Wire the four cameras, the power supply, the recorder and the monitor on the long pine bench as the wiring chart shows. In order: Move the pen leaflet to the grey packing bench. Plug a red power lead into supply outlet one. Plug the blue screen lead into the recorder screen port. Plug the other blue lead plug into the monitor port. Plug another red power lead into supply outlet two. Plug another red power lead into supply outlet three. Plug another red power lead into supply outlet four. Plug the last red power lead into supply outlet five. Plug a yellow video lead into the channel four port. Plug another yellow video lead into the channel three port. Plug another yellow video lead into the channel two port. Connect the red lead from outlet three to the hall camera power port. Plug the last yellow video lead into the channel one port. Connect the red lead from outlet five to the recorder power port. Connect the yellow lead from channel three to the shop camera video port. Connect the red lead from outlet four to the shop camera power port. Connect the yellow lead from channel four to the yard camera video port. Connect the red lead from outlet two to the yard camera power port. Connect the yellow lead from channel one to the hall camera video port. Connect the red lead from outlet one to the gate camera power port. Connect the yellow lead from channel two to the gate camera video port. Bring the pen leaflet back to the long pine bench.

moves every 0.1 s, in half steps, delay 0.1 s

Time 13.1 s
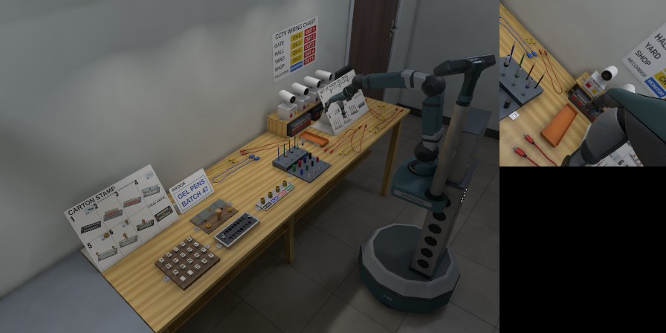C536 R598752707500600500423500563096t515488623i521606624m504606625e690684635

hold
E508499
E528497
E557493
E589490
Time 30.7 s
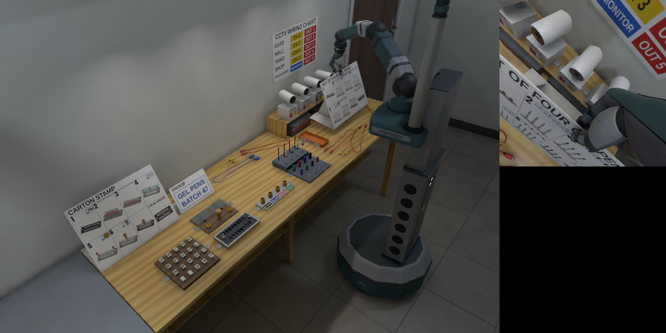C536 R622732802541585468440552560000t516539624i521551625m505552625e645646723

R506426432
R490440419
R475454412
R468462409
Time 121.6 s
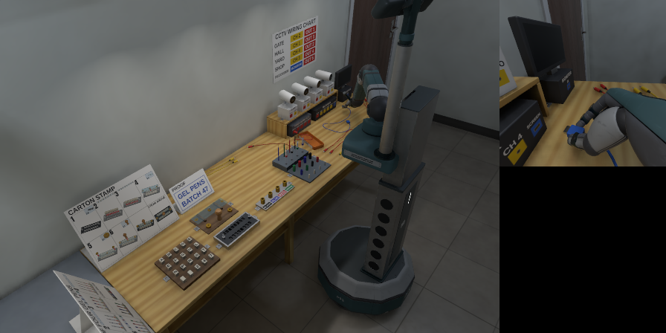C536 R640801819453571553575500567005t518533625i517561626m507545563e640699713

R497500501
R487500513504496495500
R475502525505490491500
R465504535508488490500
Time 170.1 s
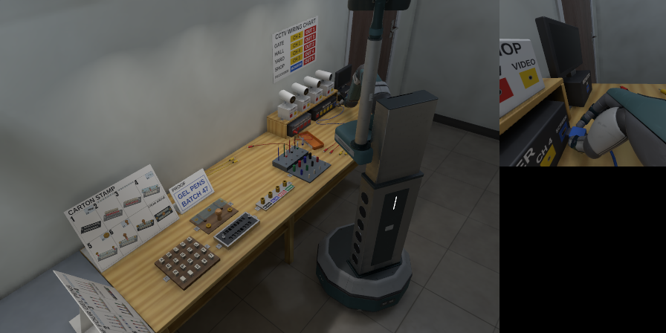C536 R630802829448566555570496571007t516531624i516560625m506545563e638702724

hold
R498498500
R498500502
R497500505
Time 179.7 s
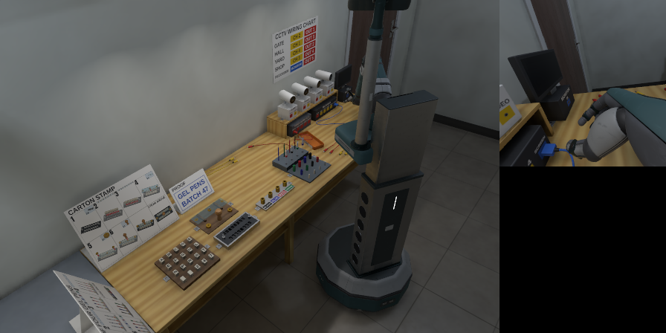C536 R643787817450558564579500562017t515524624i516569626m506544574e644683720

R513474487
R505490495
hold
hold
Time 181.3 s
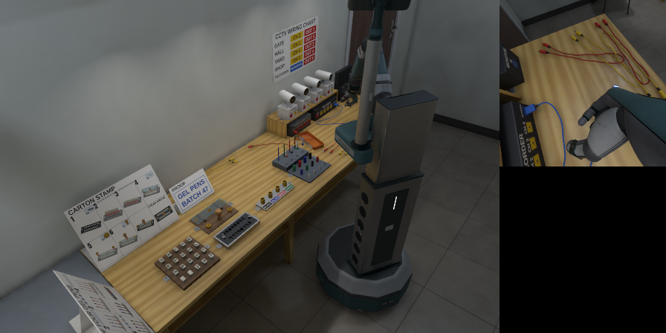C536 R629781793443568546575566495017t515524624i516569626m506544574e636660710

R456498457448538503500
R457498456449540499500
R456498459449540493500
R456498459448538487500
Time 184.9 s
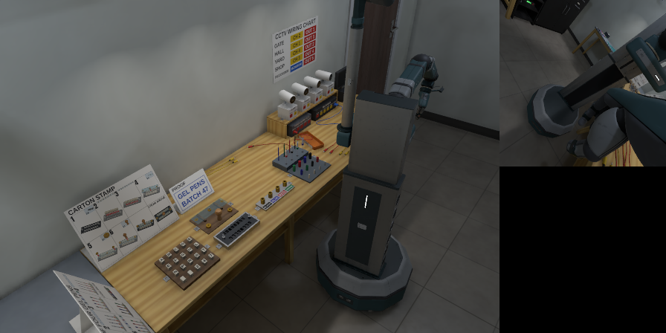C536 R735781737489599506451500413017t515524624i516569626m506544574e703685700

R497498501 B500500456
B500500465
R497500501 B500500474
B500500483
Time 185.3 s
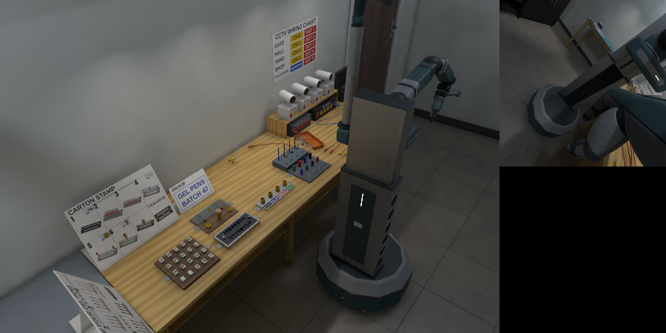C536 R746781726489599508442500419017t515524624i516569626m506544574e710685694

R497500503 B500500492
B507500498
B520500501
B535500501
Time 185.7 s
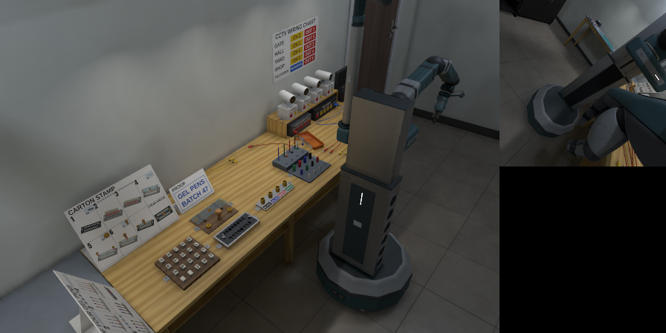C536 R749781725490599508440500420017t515524624i516569626m506544574e712685693

B547500501
B553500501
B554500501
B549500501
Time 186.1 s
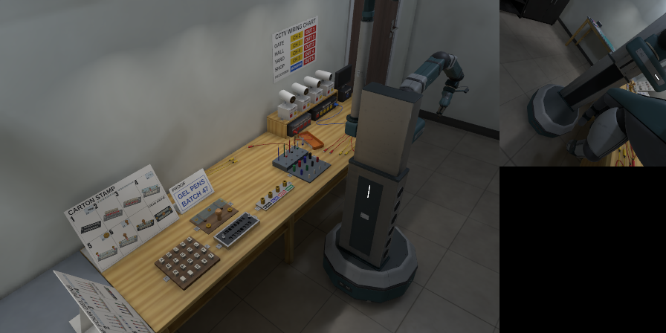C536 R763781741490599508440500420017t515524624i516569626m506544574e725685707

B539500501
B524500501
B509500502
B501500508
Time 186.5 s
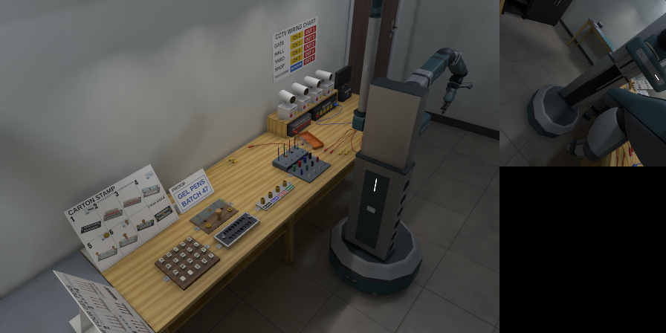C536 R773782753489599507441500420017t515524624i516569626m506544574e736685719

B499500521
B499500535
B500500547
R496498500500498500500 B500500557
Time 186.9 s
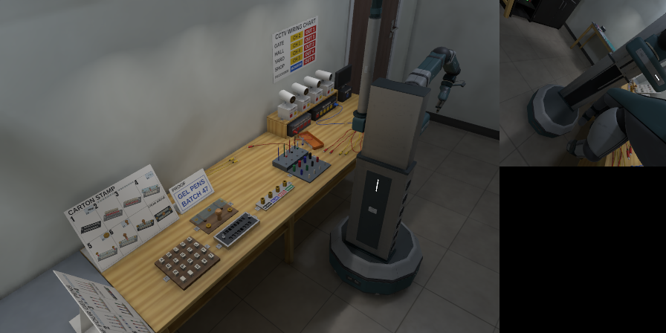C536 R765781760489599507447500415017t515524624i516569626m506544574e732685723

R497500503 B500500566
B500500572
B500500574
B500500575
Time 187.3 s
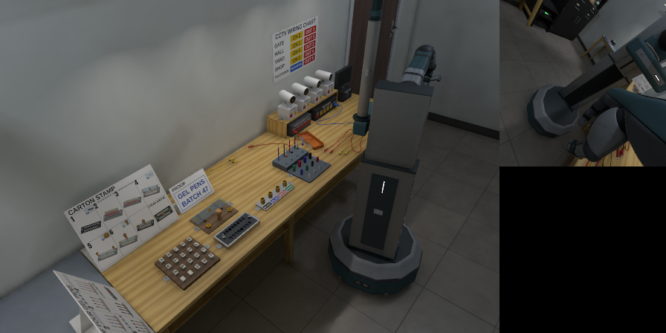C536 R740781778488599504466500406017t515524624i516569626m506544574e717685735

B500500573
B500500569
B500500562
B500500554
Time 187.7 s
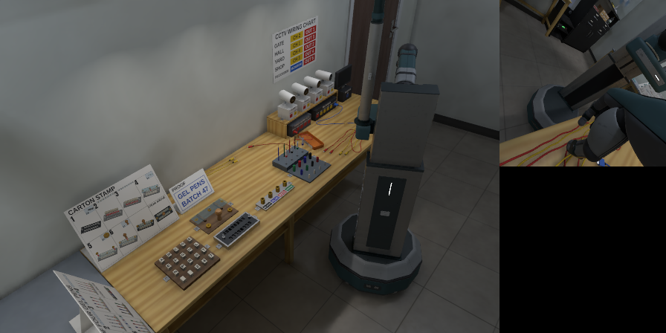C536 R711781790487599502487500401017t515524624i516569626m506544574e697685744

B500500543
B500500530
R504500499 B500500516
R506500498
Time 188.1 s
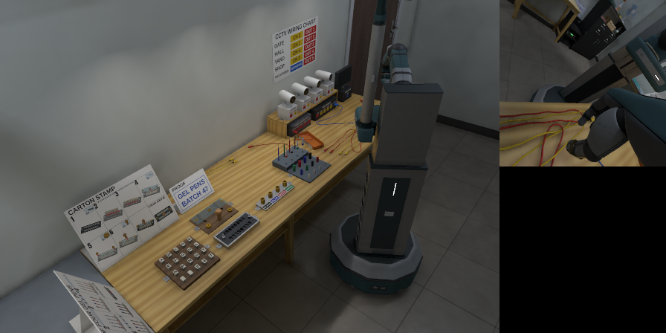C536 R695781795487599500498500400017t515524624i516569626m506544574e684685747

hold
R503500500500500500500
hold
hold
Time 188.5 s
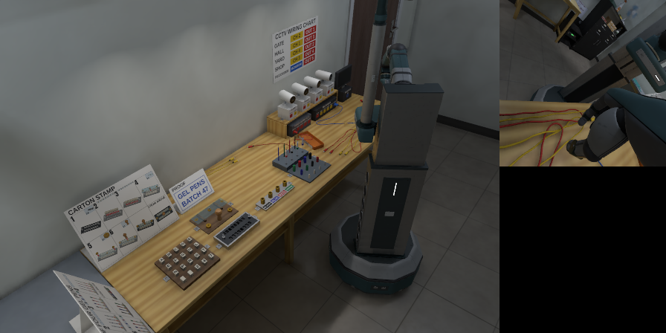C536 R695781795487599500498500400017t515524624i516569626m506544574e684685747

R485502494500496500500
R466506486500494500500
R439510473500488500500
R419516464500482500500
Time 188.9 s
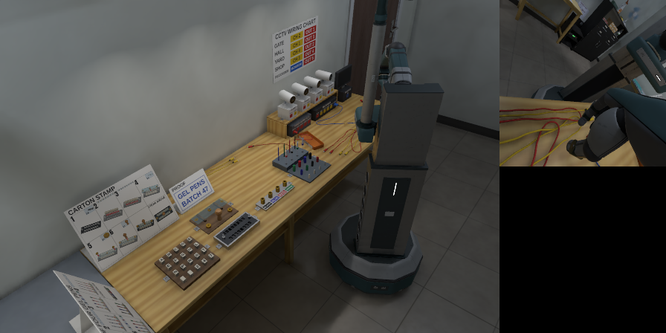C536 R690782792487599500502500400017t515524624i516569626m506544574e682683747

R408516459500480500500
R406516459500478500500
R415516462500478500500
R430514468498482501500
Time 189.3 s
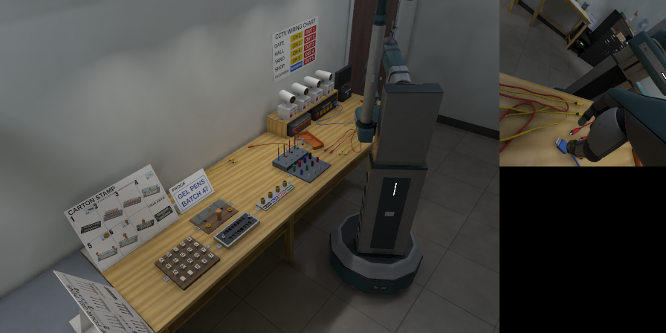C536 R670786784487599498518500402017t515524624i516569626m506544574e670675746

R455508477498488501500
R475504487500492500500
R490502493
hold
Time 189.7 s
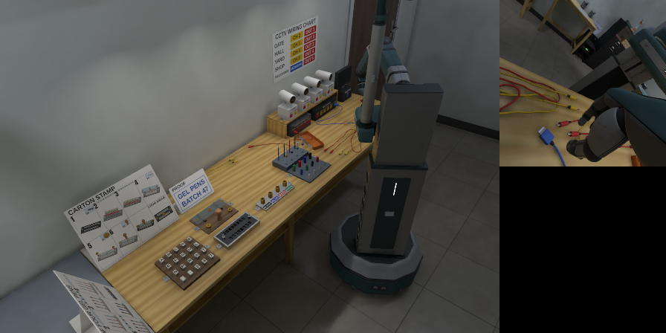C536 R660788779487599497526500403017t515524624i516569626m506544574e661673744

hold
hold
hold
R504516502
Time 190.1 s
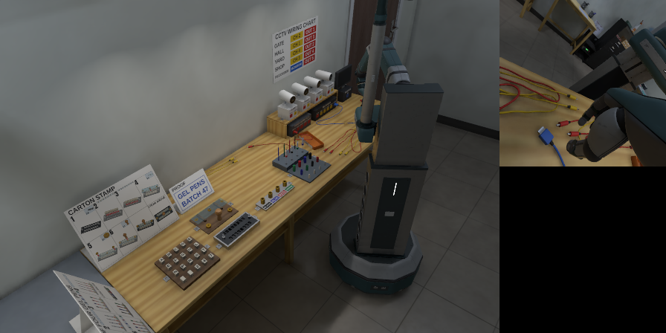C536 R660788779487599497526500403017t515524624i516569626m506544574e661673744

R508536504500502500500
R510560507
R512578506500502500500
R508572504500502500500
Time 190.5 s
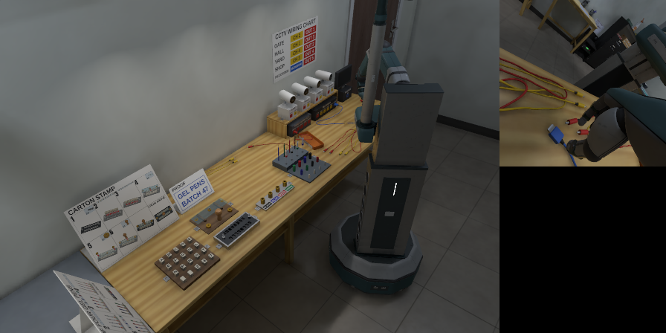C536 R662800780487599496525500403017t515524624i516569626m506544574e663683748

R504552502
R501530502
R500516500
R500508500
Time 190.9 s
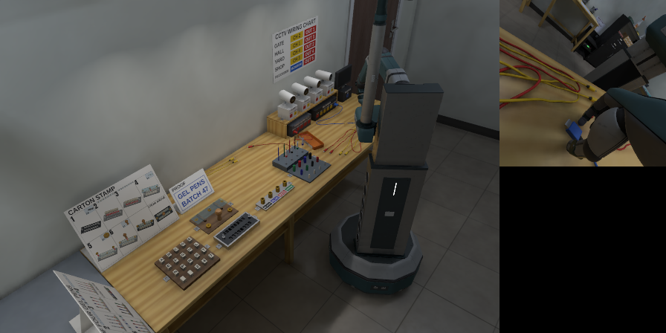C536 R663808780487599496524500403017t515524624i516569626m506544574e663690750

R500504500
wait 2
Rt500505500i499495500
hold
Rt500505500i500494500
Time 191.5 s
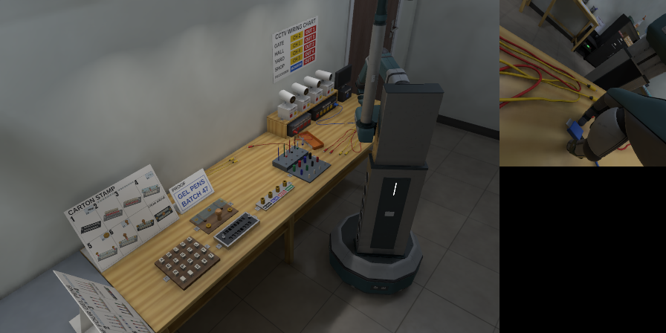C536 R663808780487599496524500403015t515526624i515568626m506544574e663690750

Rt500505500i501493500
Ri501492499
Rt500504500i501491499
Rt500502500i501495499
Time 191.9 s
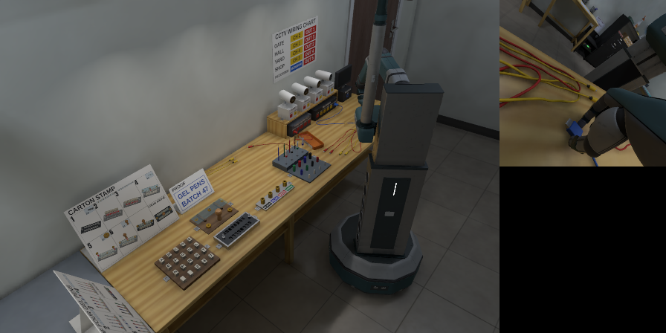C536 R663808780487599496524499403008t515531625i515564626m506544574e663690750

Rt500504499i501493498
Rt501508498i502489497m500500497
Rt501511497i502486496
Ri502487496m500500497
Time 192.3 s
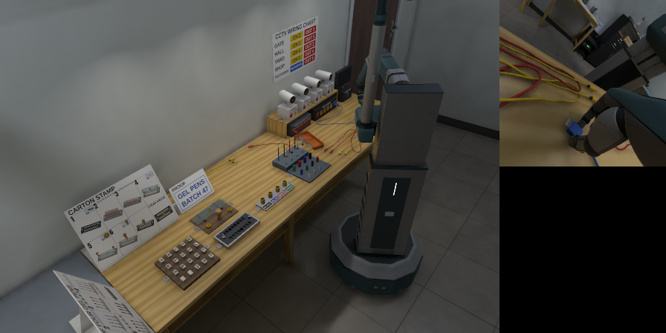C536 R663808780487599496524499403006t515532625i515563626m506544573e663690750

Rm500500497
Rm500500497
Rm500500497
hold
Rt502519493i503480493m500500497
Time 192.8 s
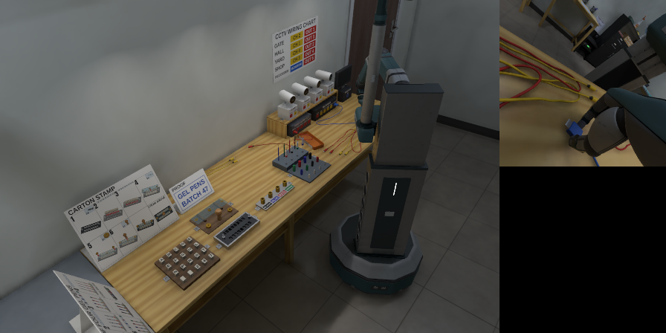C536 R663808780487599496524500403006t515532625i515562626m506544568e663690750

Rt504530487i506470487m500500497
R500494503503498500500t505533485i507467484m500500497
R499478506505496504500t504532485m500500497
R502462516511488511500
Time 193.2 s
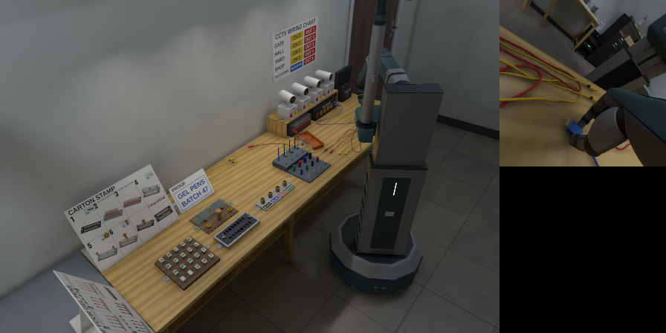C536 R663807781486599497525501403005t515533624i515562626m507544565e663689750

R504454532523476520500t503525489i505472488m500501498
R507458545532464526500t502518494i504479493m500501498
R506470554538456526500t502514495i503483494
R505480556538452524500t502516494i502481493
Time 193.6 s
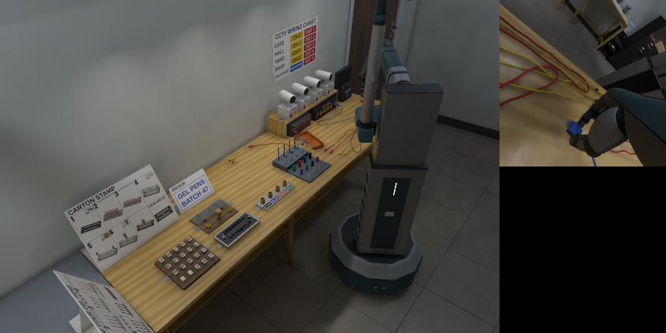C536 R663798791467594513546528416006t515533624i517562626m507545562e666675745

R505486556540450520500t502520493i502478492
R507490558541450514500t503524491i503475490
R507494558543448510500t504527489i505473488
R505496556542446506500t504530487i502470485m500500501
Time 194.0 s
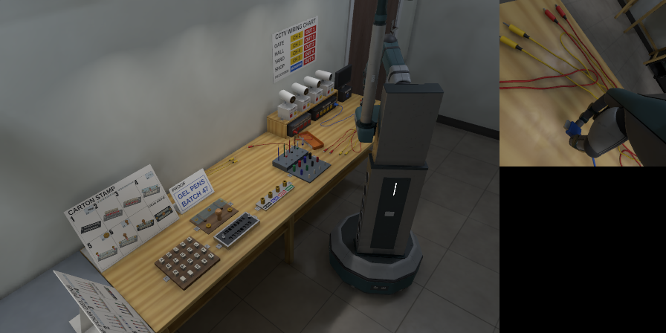C536 R663795802451584523565553445004t514533624i525560626m507545562e668671744

R505498556541446501500t509531486i496468483
R507500558540448497500t512531486i502467483
R507502558541448491500t513532486i505468484
R507504558540448487500
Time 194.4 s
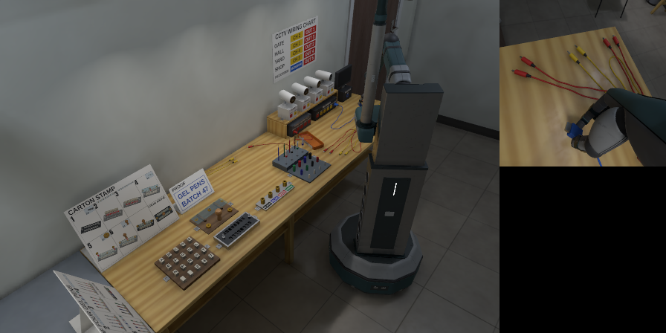C536 R664795815441577525578562493005t512533624i516560626m507545563e670670743

R504504558541448484500
R502504559541450478500
R503506560541450474500
R502508562539452472500t501533484i506469485
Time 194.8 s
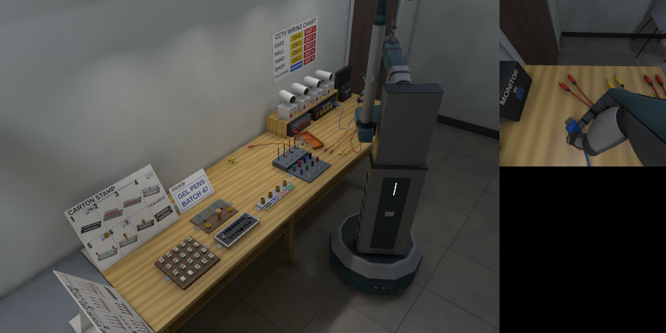C536 R665795828442578525579545541005t520533625i515560626m507545563e671673745

R499510561537456469500
R497512558535460470500
R493516553531466471500
R490518543523476477500t499532485i507468484
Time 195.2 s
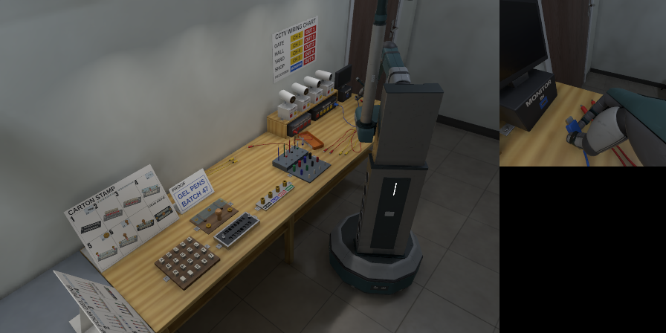C536 R665798841452583528567513573005t521533624i515561626m507545563e671681748

R489520529515486486500
R493516513508494494500t498529487i506470486
R496506505t497526489i505473488
Rt496518493i504480492m500500499
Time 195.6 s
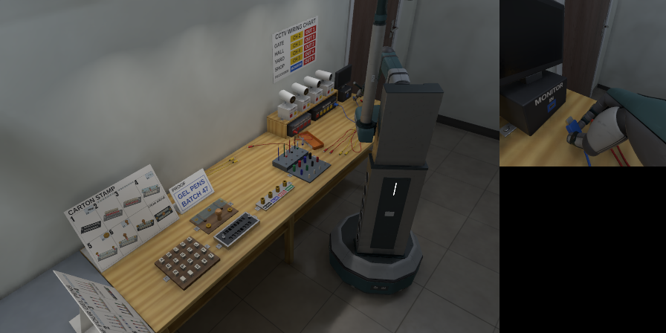C536 R663801846457585532559500580005t520533624i515561626m507545563e670689750

Rt496515495i503484494
Rt498515495
Rt501515495
Rt502514496i501485495
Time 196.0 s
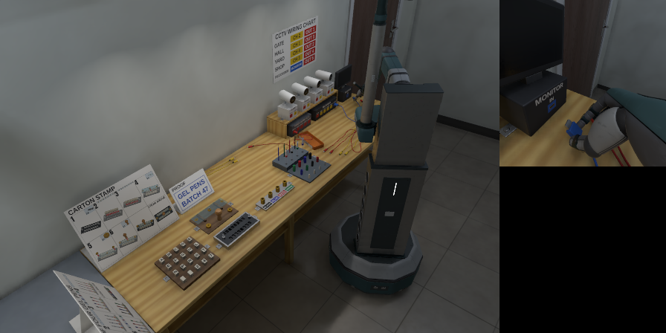C536 R663801846457584532560500580006t514532624i516561626m507545562e670690750

R500506500t502511497i501488497
R500514500t502510497i501490497m500500501
R500518500t502509498i502491498
R500520500t501508498i501492497
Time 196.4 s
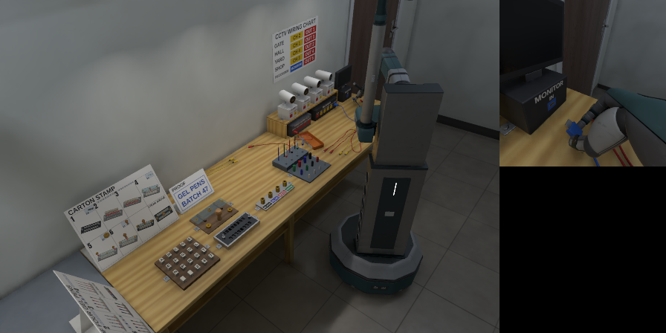C536 R663803846457584532560500580007t515532624i515562626m507545562e670691750

R499520498i501492498
R499520498t501507498i501493498m500500501
R502516499m500499502
R502512499i501493498
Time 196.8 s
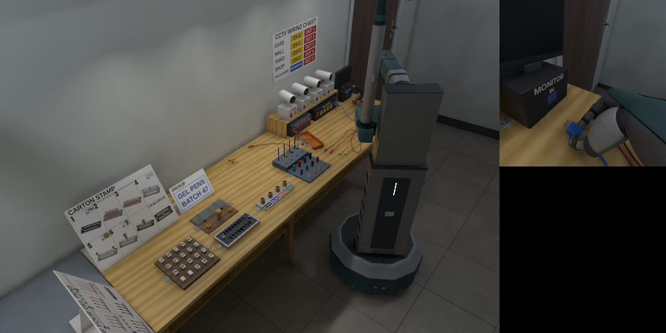C536 R663808846457584532560500580006t516532624i516562626m507545563e670695751

R500508500m500499502
R500508500t500505499
R500508497507508510500
R502508496517518519500t500507498
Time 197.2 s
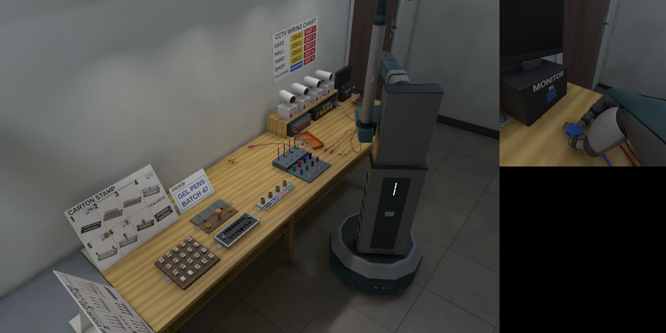C536 R663808846456584533560500580006t516532624i516561626m507544565e670696751

R502510493521520524500t500508498i501492498
R501510494521518524500t500509498i501491498m500501499
R501510494520516523500t500510497i501490497
R501510494520512520500t501511497i502488497m500501498
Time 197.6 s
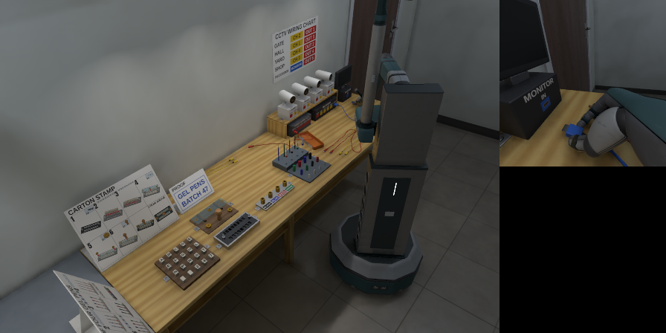C536 R663809846449569551571500571006t516532624i515562626m507544565e670699751

R501510494518510517500
R501510494515508516500i502488496
R500506497510506510500t500511497
hold
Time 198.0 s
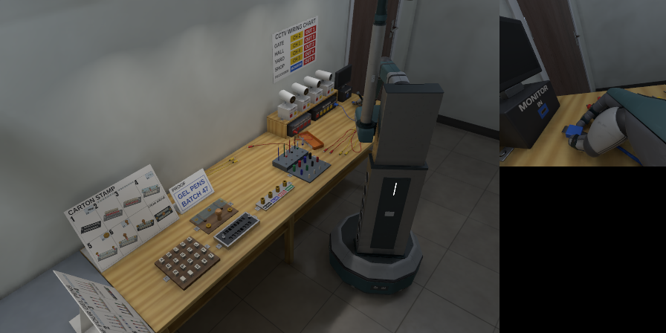C536 R663809846445555563576500566006t516532624i516562626m507545563e670704752

R500504500
hold
hold
hold
Rt501519493i503480493m500500501
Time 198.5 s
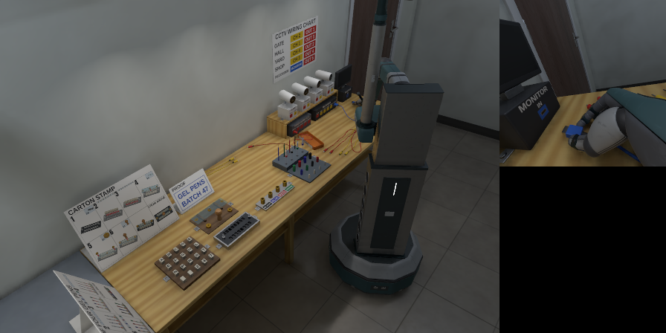C536 R663809846445554564576500565006t516532624i516562626m507545563e670705752

Rt502530487i505470487
Rt503533485i506467484
Rm500500499
hold
R500502500
R502488499
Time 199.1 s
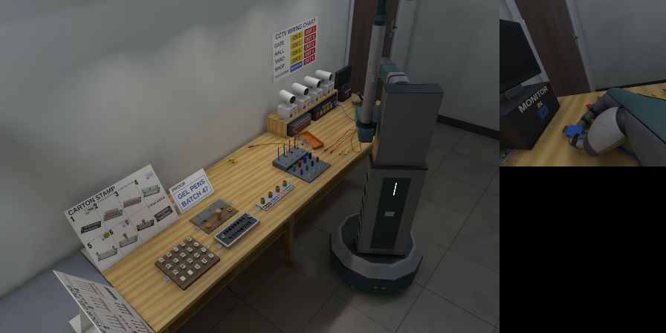C536 R663809846445554564576500565005t516533624i516561626m507545563e670705752

R502470499
R509440498499500498500t503529487i506470486
R519422498495502496500t502522492i504477491m500500499
R540442497488502491500t501517494i503482494
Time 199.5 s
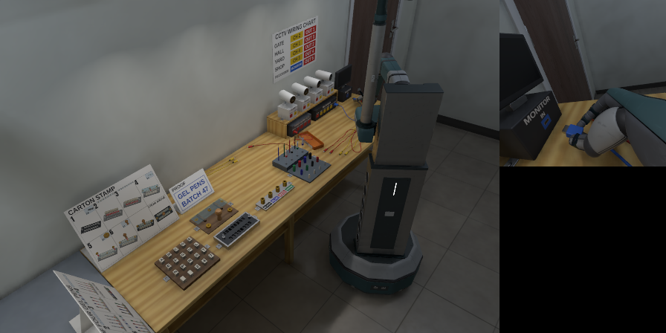C536 R665800846446556563576500565005t516533624i515561626m507545563e671698751

R551476501485502487500t502520493i504479492
R526510521487498490500t502519494i504480493
R490530536494494495500t501515495i503483494
R479530531498494497500t502517494i502481493
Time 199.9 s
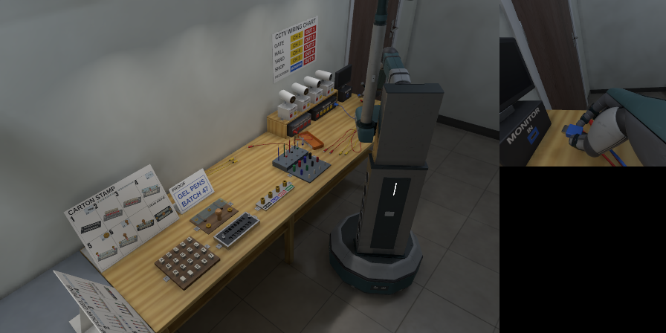C536 R671797848450565558576500565006t516533624i517562626m507545562e674690750

R483518521499496498500t502520493i502478492
R493506508t502519493i502480492
R498502501t501516495i502483495
hold
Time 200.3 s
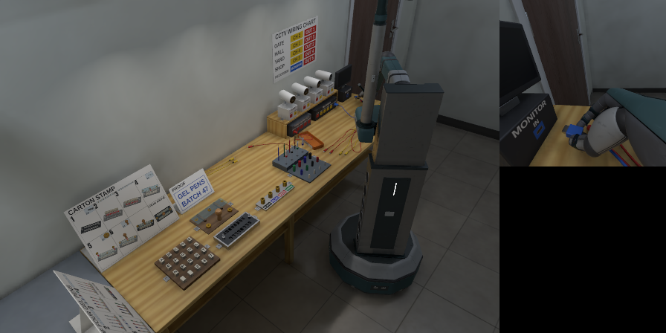C536 R668801852449566556574500567006t516533624i515562626m507545562e673697751

hold
R489502511500496497500
R477506523501492492500
R468506530503490490500
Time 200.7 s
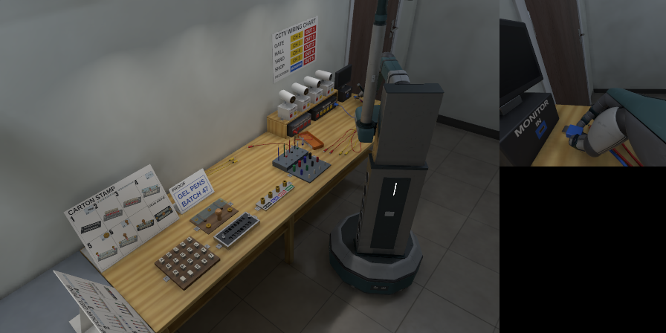C536 R666801853449566555573499569006t515533624i515562626m507545562e672698751

R464504532502490493500
R472502526501492494500
R482502516
R490500507502498499500t502516495i503483494
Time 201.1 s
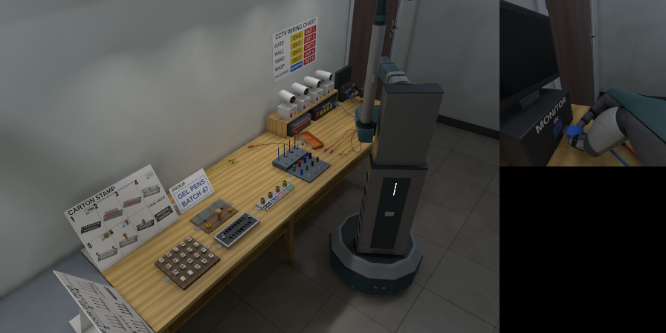C536 R660803859449569552568494573006t515533624i515562626m507545562e669703751

hold
hold
R498498501
R498498504
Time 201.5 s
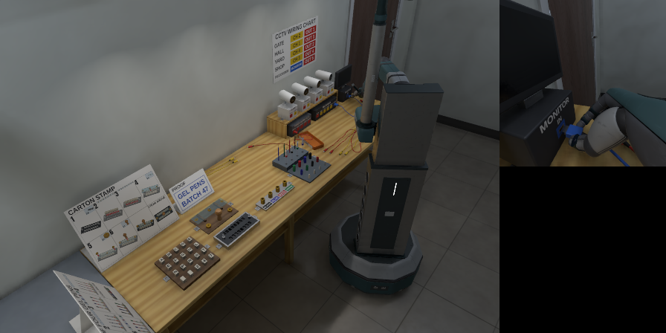C536 R659802860449568552567494574006t516532624i516561626m507545562e668704752

R498500504
R498500504
R497498502500500500500
R497500502
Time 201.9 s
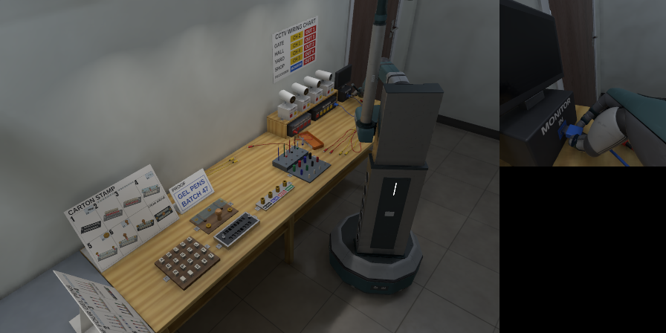C536 R659802861449568552567494574006t516532624i516561626m507545562e668705752

R497500502
R497500502
R495498504500500500500t502518494i503482494m500500501
Rt503521492i504479492
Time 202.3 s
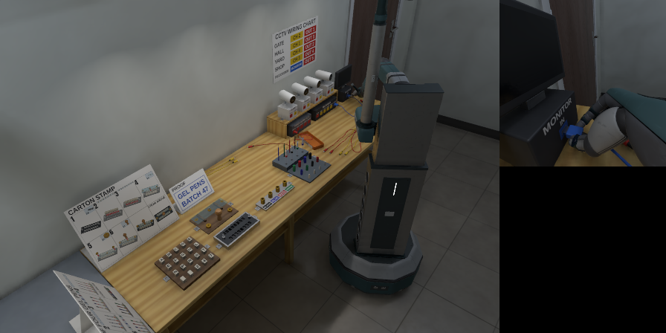C536 R658802861449568552567494574006t515532624i515562626m507545562e668705752

R495500504t503524491i504476490
Rt504527489i504472488
Rt505529487i505469485
Rt506532485i507467483
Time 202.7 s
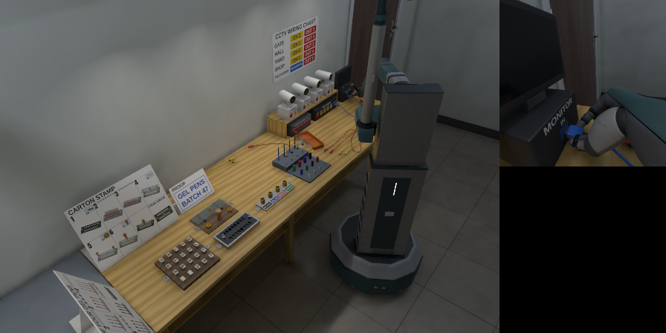C536 R658803861449568552567494574005t514533624i516562626m507545563e668706752

hold
hold
Rt505526489i505472487
R497498502t505522491i505476490
R496498501502502503500t505519493i504478492
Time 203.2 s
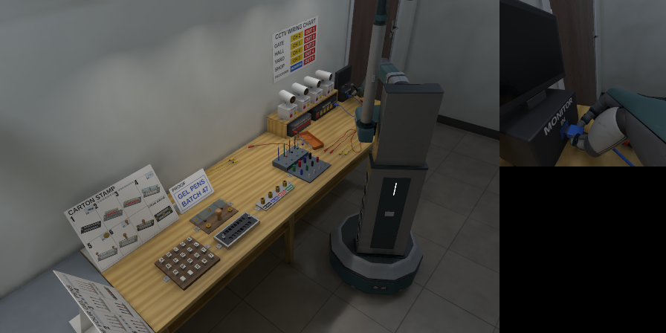C536 R658803861449568552567494574004t515535623i520562626m507545563e668706752

R496496501506504508500t504516495i498479492
R494498499506506511500t506513496
R497498500506506511500t508511497i497484494
R500500500507506512500t508513496i502486496
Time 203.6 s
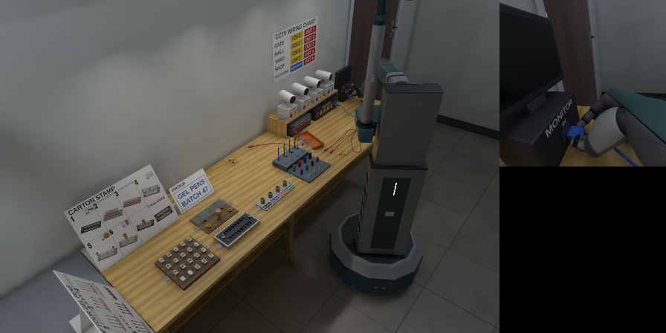C536 R657802861446563556570496571006t514532624i515561626m507545563e668706752

R501500502508508514500
R501500502508508514500i502487496
R500500503507506512500
R498500504501502504500
